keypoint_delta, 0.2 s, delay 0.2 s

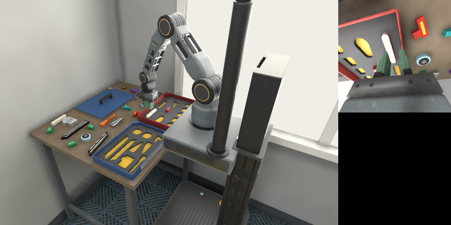R -109 715 1156, -1 100 0, -85 -1 52, 24. Base. Camera 1606, 1 55 84, 100 -1 0

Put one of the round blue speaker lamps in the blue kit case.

R471499583531500467474501531 B500500500
